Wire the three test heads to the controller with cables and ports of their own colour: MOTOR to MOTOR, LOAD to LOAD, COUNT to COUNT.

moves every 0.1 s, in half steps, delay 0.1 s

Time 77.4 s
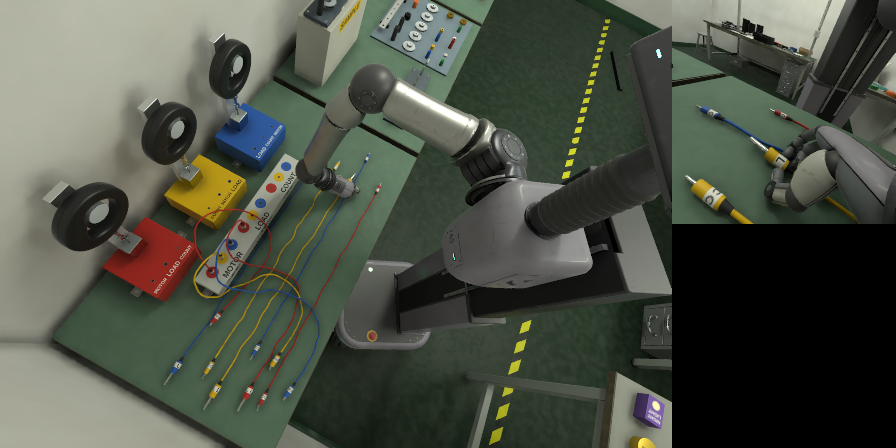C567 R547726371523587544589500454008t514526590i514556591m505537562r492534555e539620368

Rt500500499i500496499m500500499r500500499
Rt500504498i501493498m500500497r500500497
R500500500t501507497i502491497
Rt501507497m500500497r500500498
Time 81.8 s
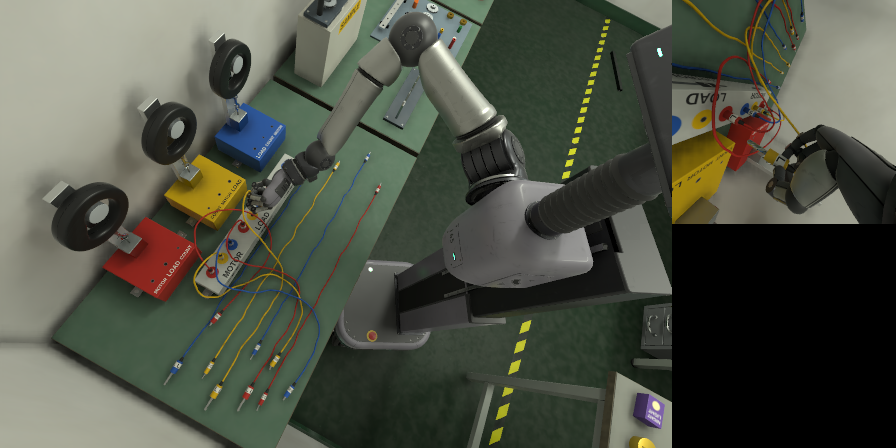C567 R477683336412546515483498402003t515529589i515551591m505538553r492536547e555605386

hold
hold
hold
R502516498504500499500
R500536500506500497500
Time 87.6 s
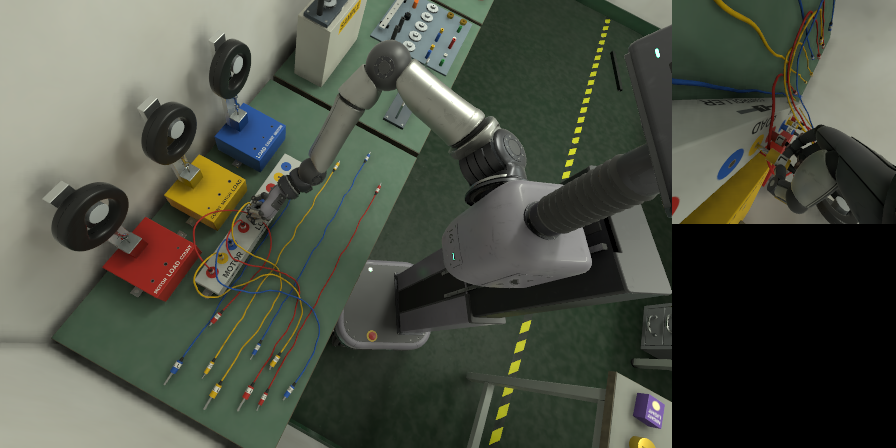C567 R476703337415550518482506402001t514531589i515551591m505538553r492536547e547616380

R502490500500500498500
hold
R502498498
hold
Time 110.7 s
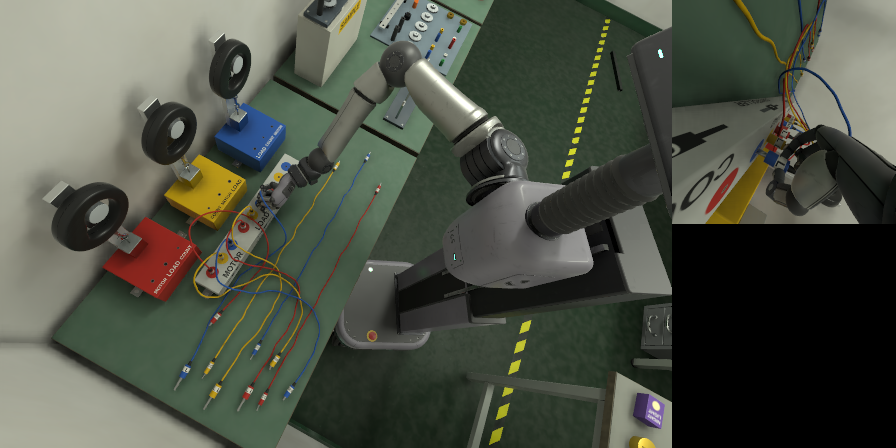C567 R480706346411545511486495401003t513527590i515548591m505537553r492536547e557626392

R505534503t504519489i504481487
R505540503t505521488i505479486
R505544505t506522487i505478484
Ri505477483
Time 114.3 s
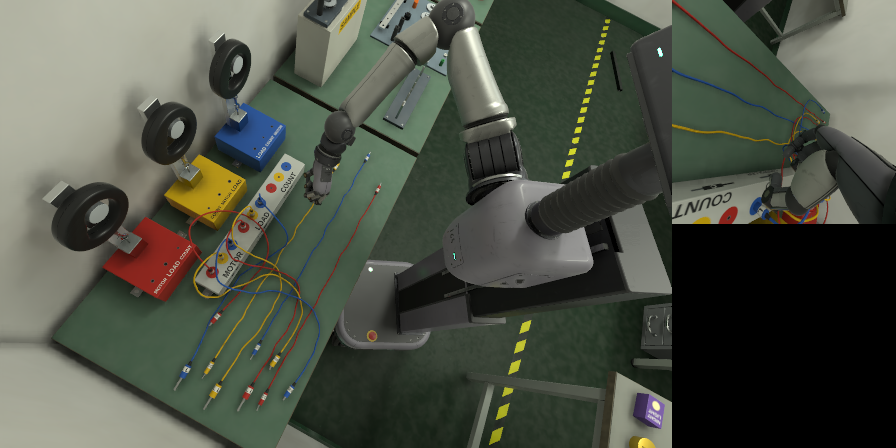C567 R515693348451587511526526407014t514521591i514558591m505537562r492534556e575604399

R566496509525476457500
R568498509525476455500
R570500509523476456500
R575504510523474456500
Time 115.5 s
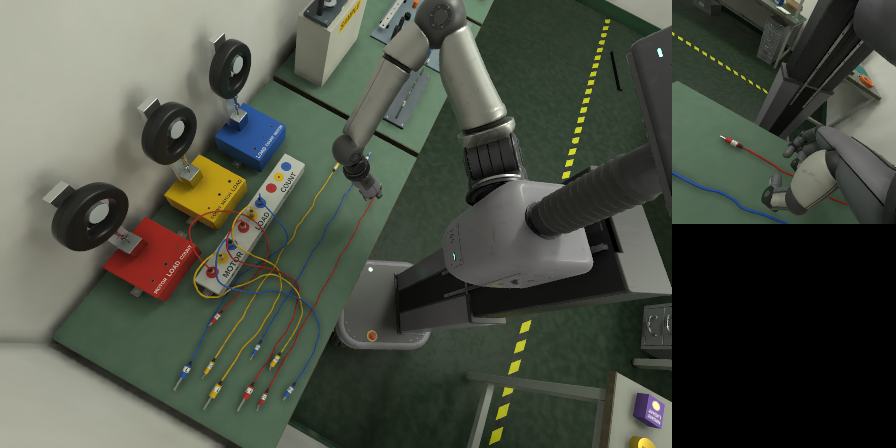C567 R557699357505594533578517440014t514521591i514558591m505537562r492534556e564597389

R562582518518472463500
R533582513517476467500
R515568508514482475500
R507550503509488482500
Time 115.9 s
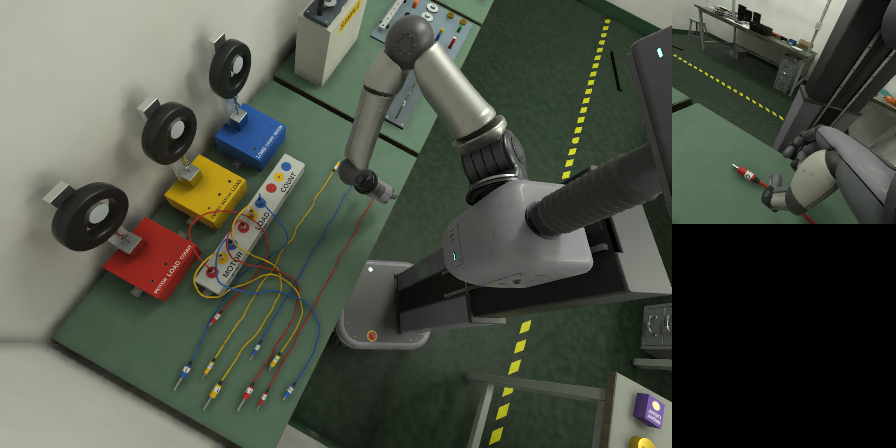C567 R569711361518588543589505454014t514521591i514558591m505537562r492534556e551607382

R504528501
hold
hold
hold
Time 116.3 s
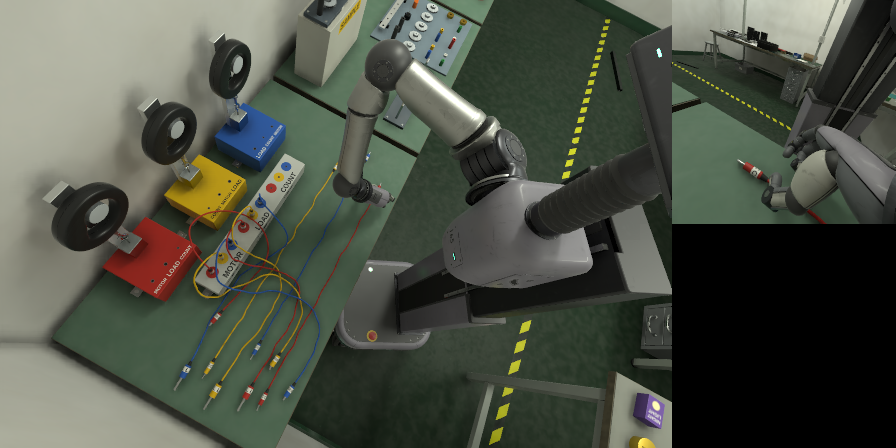C567 R570717361522585548591500459014t514521591i514558591m505537562r492534556e546614377

hold
R506514511500502500500t500503500i500497500
R510530525502504500500t501505498i501494498m500500499r500500499
R513540532502506500500t500502500i500498500m500500501
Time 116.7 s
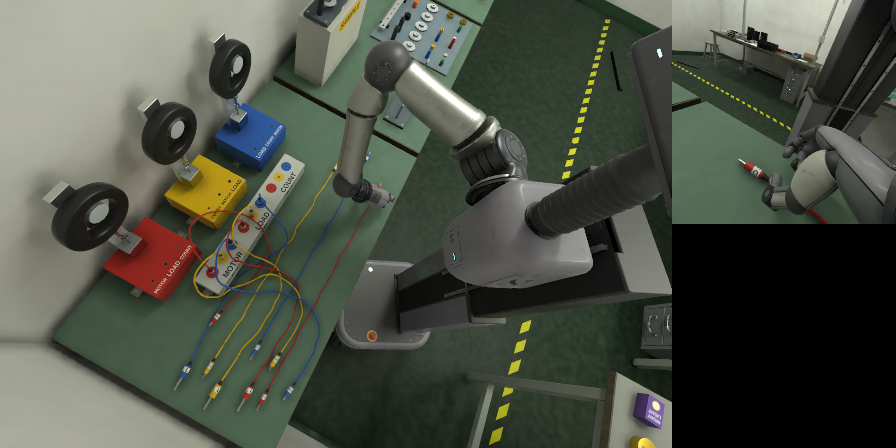C567 R571718362522585548591500458012t514522590i514556591m505537562r492534556e546615377

R513540530t501506498i501494498m500500499
R510536521t500499501i500501501m500500501
R506530513500502502500t501504499i501495499m500500499
R505520505t500497501i500503501m500500501r500500501
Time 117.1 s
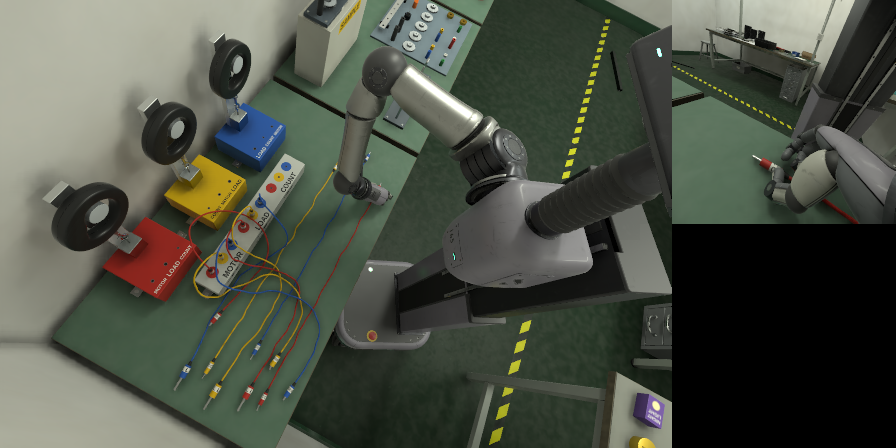C567 R572724367524585548590500456006t515526590i515553590m505536562r492534555e546620379

Ri499503501
hold
Rt499497501
R500502500
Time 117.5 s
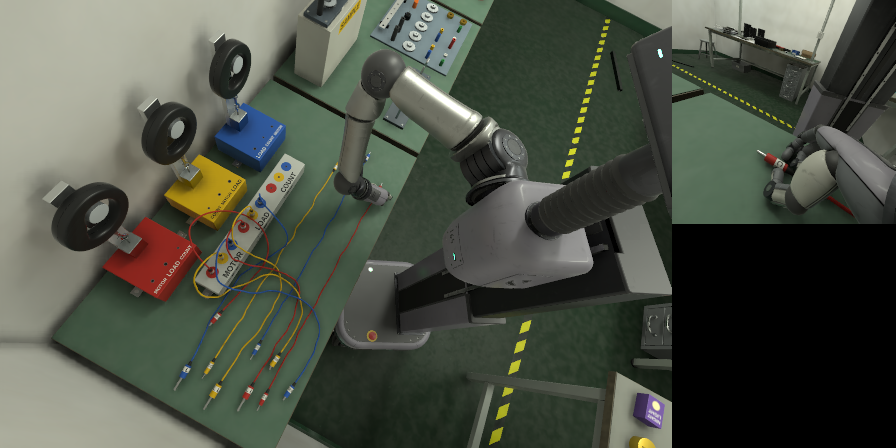C567 R573726367523585548590500456007t515525589i515554591m505536562r492534556e546621379

Rt499497502
Rt499502502i500498502
R500500500i500497501
Rt500503501i501496501
Rt500503500i501495500
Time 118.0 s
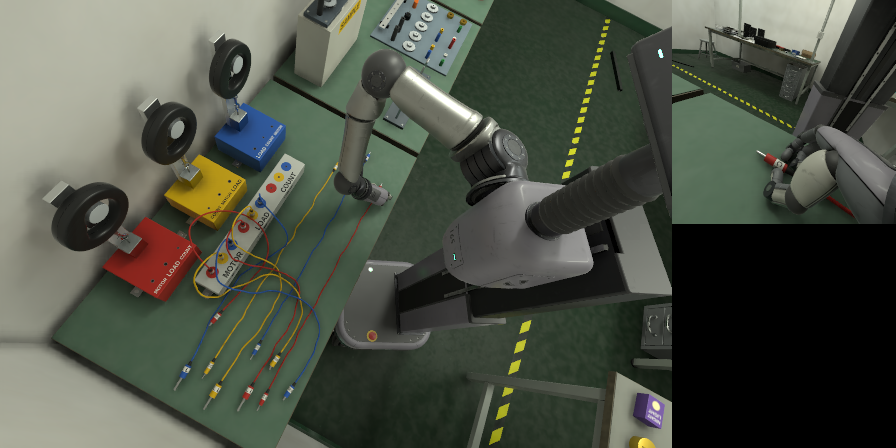C567 R573726367523585548590500456006t515526591i515553592m505536562r492534556e546621379

Ri501495500
Rt499502500i500495500
Rt499498500i499500500
Rt499503498i500496498m500500499r500500499
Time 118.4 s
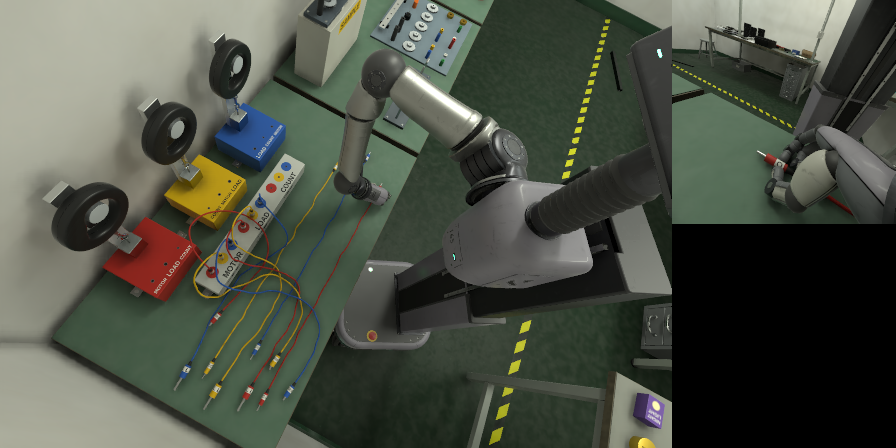C567 R573726367523585548590500456002t515528591i516548592m505536562r492534556e546621379

Rt500507497i501493496m500500497r500500497
Rt501509496i502491495
R500500498m500500497r500500498
Rm500500497r500500498
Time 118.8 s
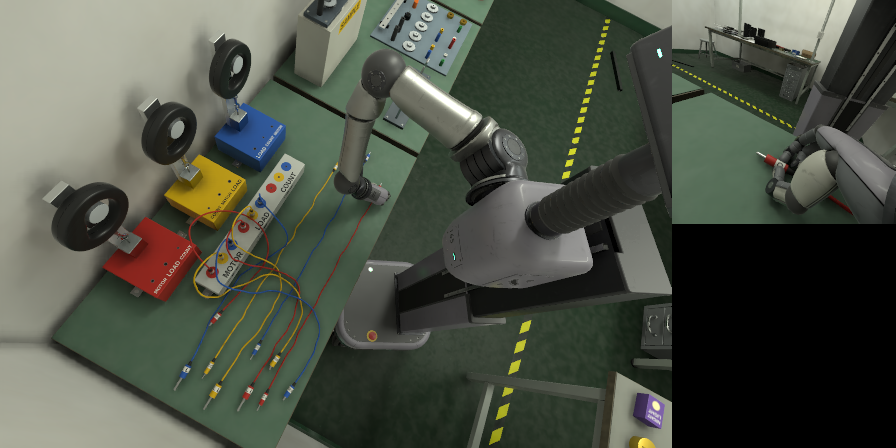C567 R573726368523585548590500456000t515528590i516546591m505537560r492534553e546621379

Rr500500498
Rt500509497m500500497r500500498
hold
R500496498m500500497r500500498
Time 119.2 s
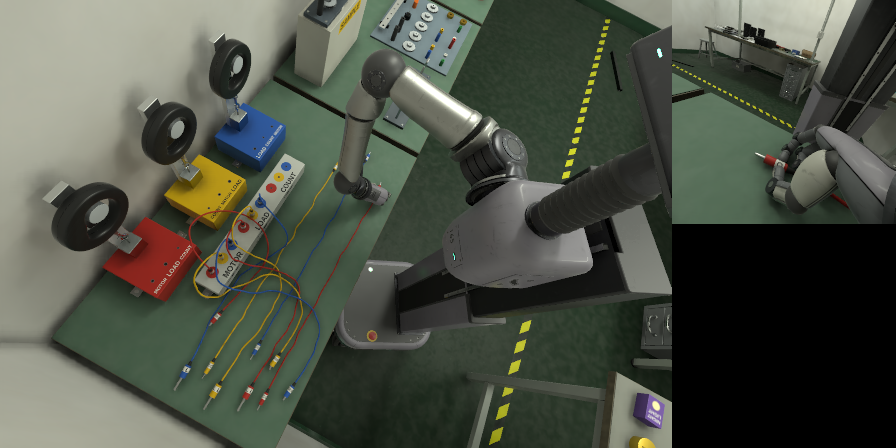C567 R573726368523585548590500456000t515529590i517546591m506537557r492534551e546621379

R500478498
R498454498498502502500e521460519
R492424499495506509500t501506497i499494497m500501499r500501498e545426537
R486402498491512520500t502503498i499496498m500501499
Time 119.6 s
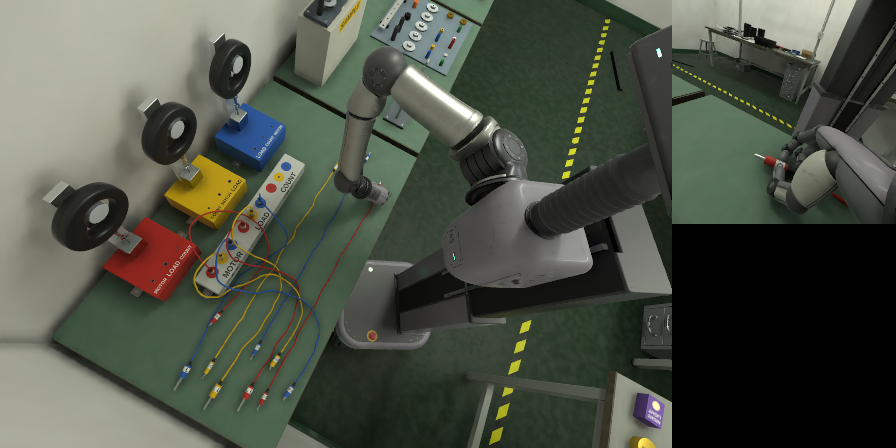C567 R573723368523585547590500456000t514529590i517546591m506537554r492534549e546619380

R475388494489518530500
R463386486488522538500t501504498r499501500
R447396472493522544500t501505498i501495498r499501500
R431410463500522547500t500506497i501494497
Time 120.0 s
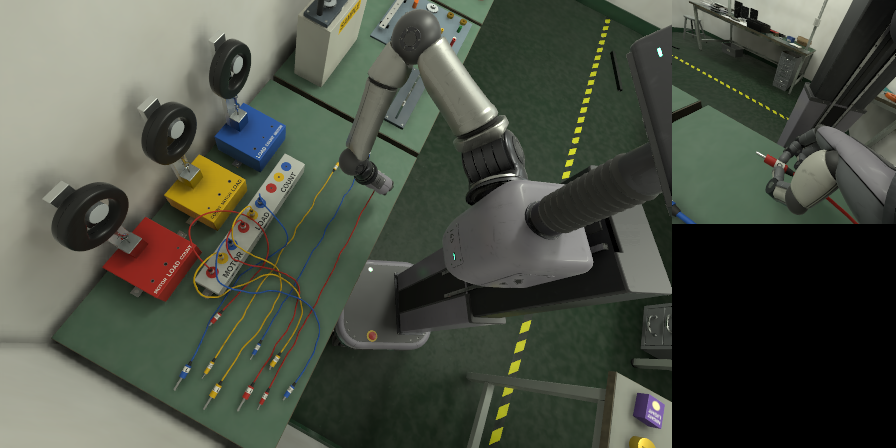C567 R569708367515590541585510448001t515528590i516546591m506538553r492535548e559603388

R416426455506522548500t500507497r500501499
R403440455508522547500t501508496i502493496
R392456461508524547500t501507497i501494496e508462474
R384468471508526545500t501504498i500496498e498474476
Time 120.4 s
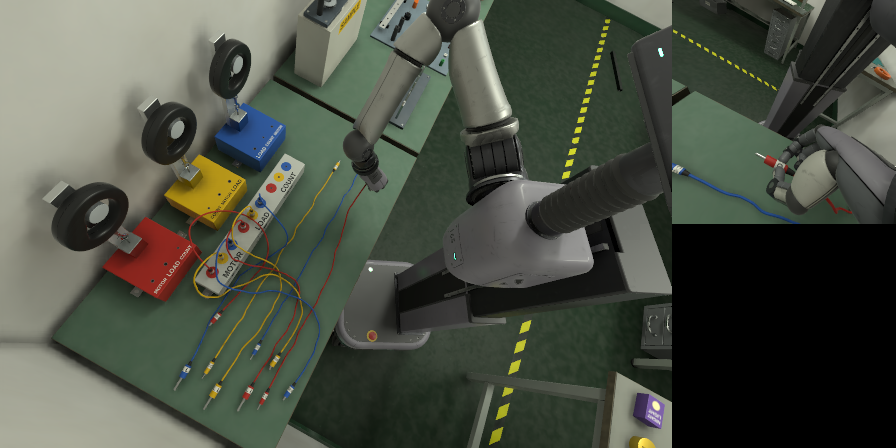C567 R556695361497591542573530439000t514529590i516546592m506538553r491536547e568590387

R376480484504530546500i500497498
R373490495499530545500r500499501
R383496501493528546500m500500501
R393498504487526545500i500496498
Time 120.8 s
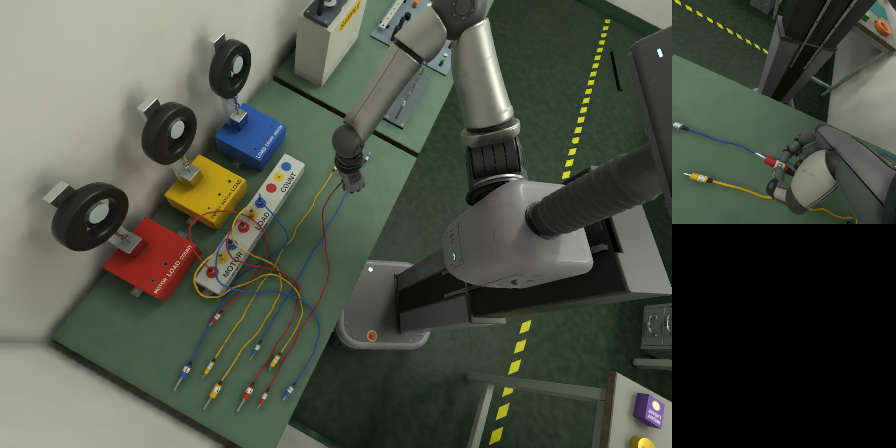C567 R537692358482587546554548431001t514528590i516546591m506538553r491536547e568587384

R411498501481522546500t501505498i500495498
R425498500477520546500i500496498m500500499
R439498496475518545500t501504498
R446498495473516545500m499500500
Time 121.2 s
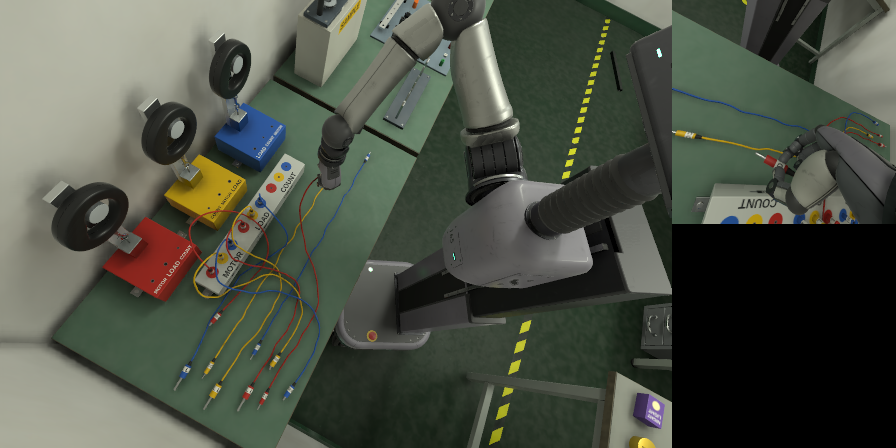C567 R522691359467585542532552421001t514528590i516546592m506538554r491536548e568588385

R453496496473514543500m500500501
R455494495471512543500t500504499
R455492497469512544500
R455490497469510544500
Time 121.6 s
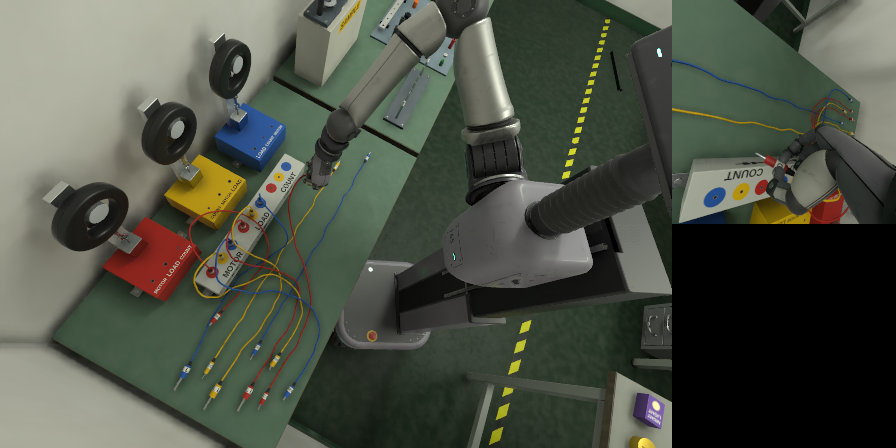C567 R513691358451580533514545412001t514528590i516546591m505537554r491536548e572590389

R455486499469510544500
R456482501467510544500
R456480501466510542500e520536533
R454478504466510542500e523550541
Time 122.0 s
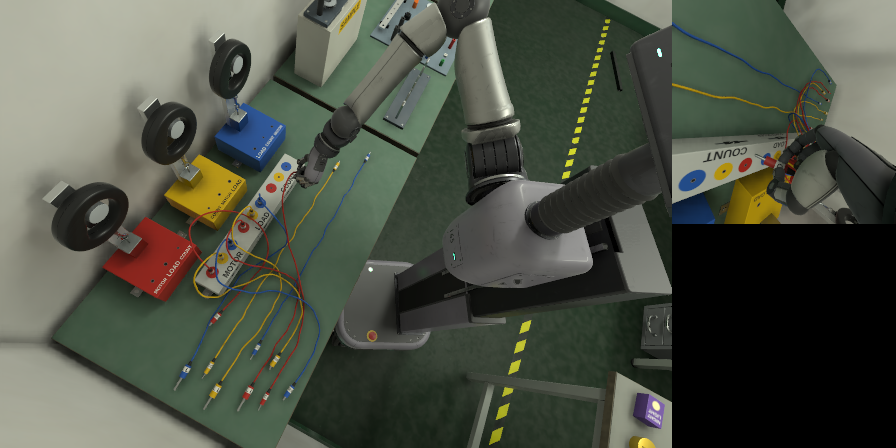C567 R505689358435572523500531405001t514528590i516546591m506537554r491536548e574592392

R452480504466510542500
R447480501468510542500
R445484499472512539500
R442488495477512534500
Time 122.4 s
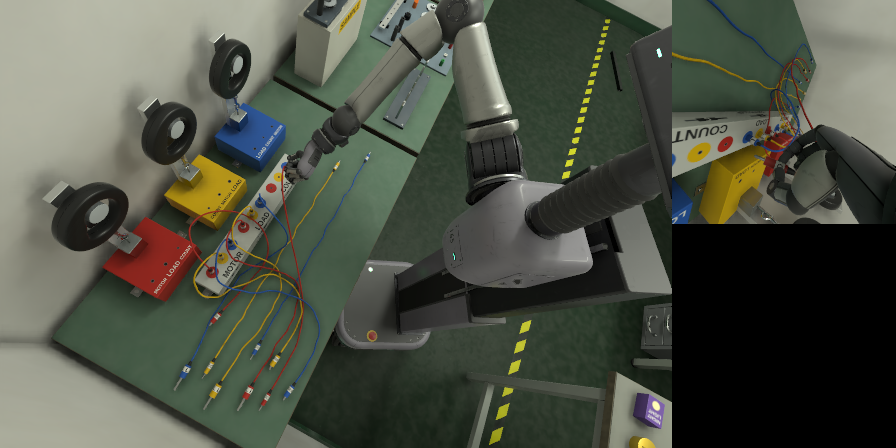C567 R497686358421559515490512401001t513528590i516546591m506537554r491536548e577600398

R451494496484512527500
R461498494489510520500
hold
hold
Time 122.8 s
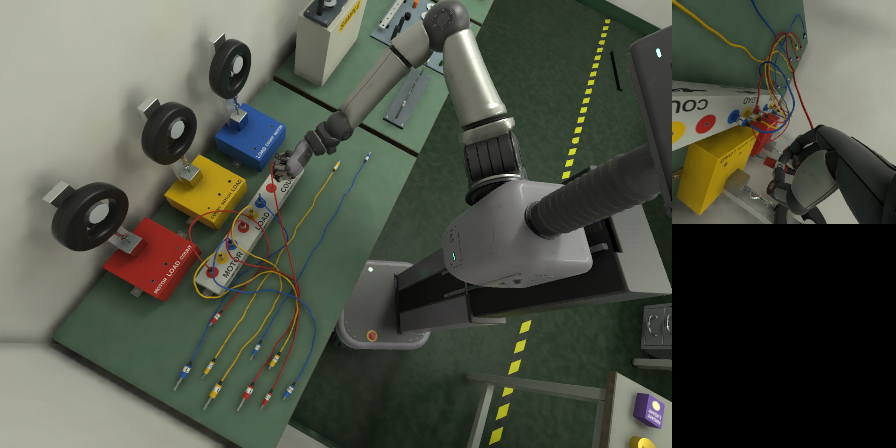C567 R489684358413548515483499401001t513528590i516546591m506537554r491536548e573606399

hold
hold
R500498498
hold
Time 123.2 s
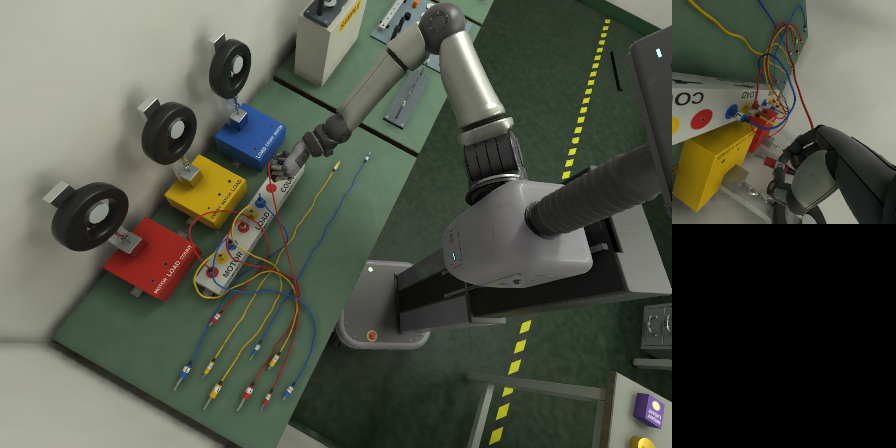C567 R488684358412546515481498402001t513528590i516546591m506537554r491536548e572607399

hold
hold
R502520498494500501500
R502544498488498500500
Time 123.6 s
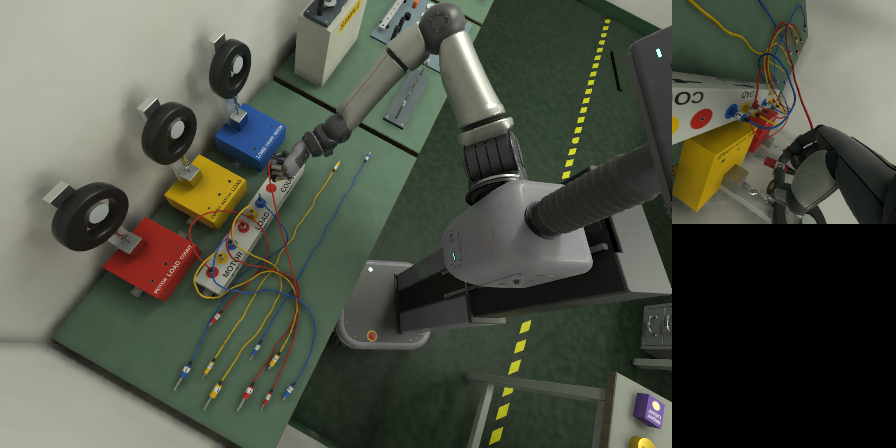C567 R488684358412546515482498402001t513528590i516546591m506537554r491536548e572607399

R502568500482498501500
R502578500480498501500
R504576499482500501500
R504566497
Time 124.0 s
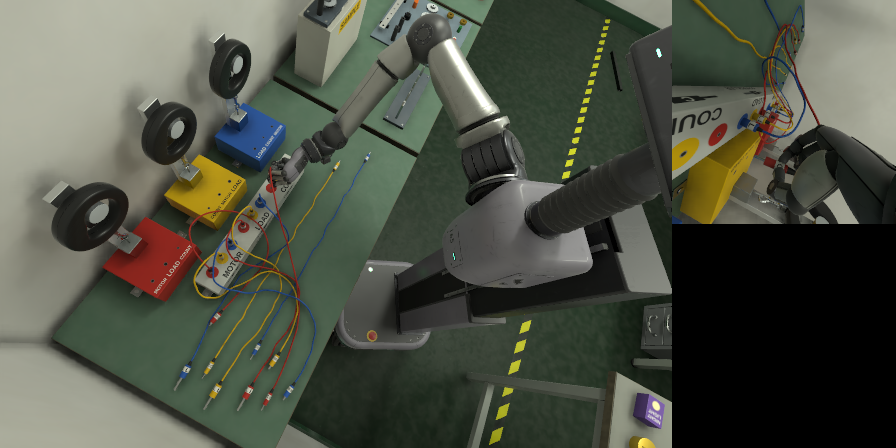C567 R487694358412546511482489402001t513528590i516546591m506537554r491536548e569614399

R504554497492500501500
R504542497
R504528497
hold
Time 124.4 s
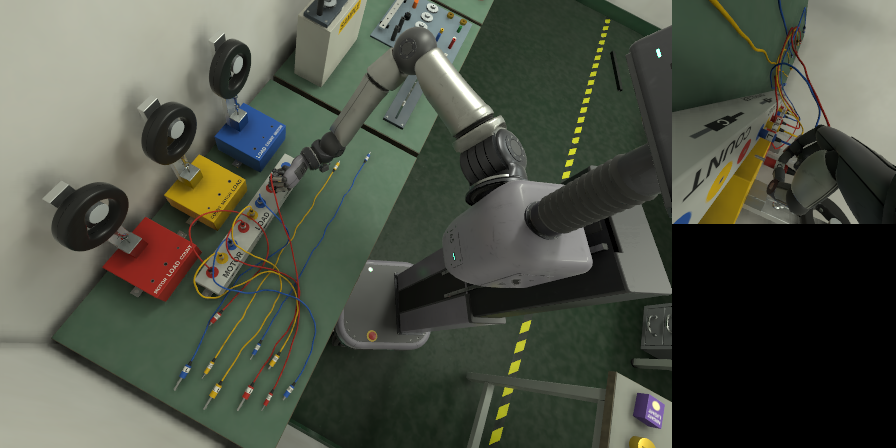C567 R488703358412546509482484403001t513528590i516546591m506537554r491536548e564620397

hold
hold
hold
R500502500504500497500
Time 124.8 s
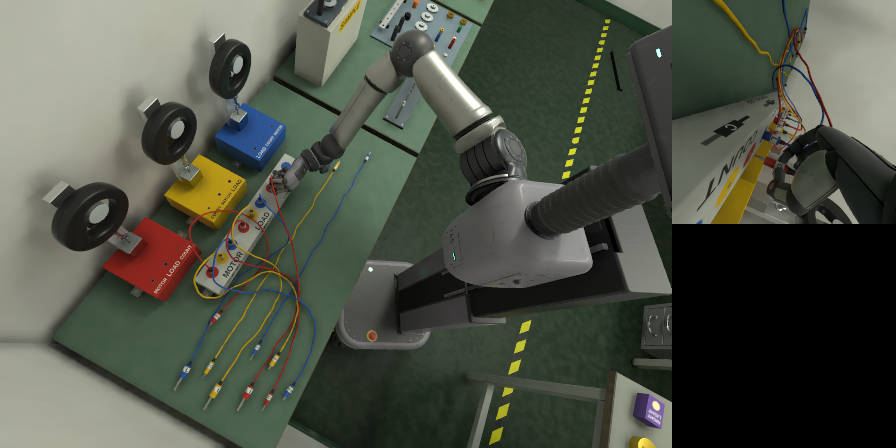C567 R488704357412546508482484403001t513528590i516546591m506537554r491536548e563621396

R500506502506500497500
R500510502e500502500
R500512500504500497500e498508500
hold
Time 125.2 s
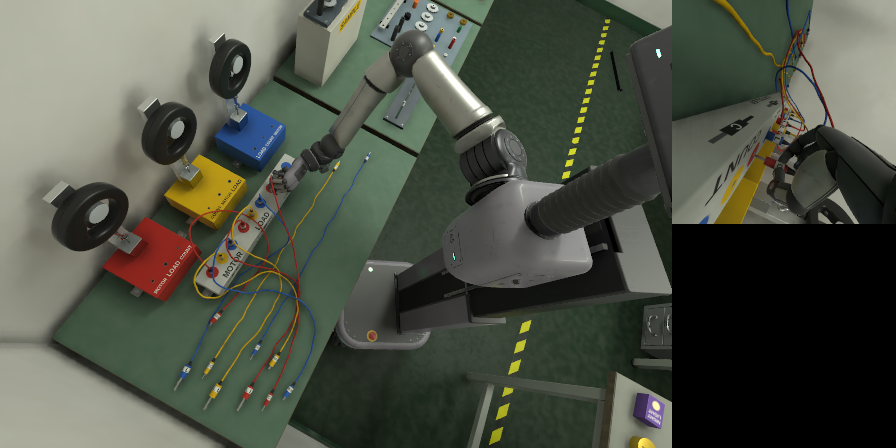C567 R488705358412547509482486403001t513528590i516546591m506537554r491536548e562621396

hold
hold
hold
hold
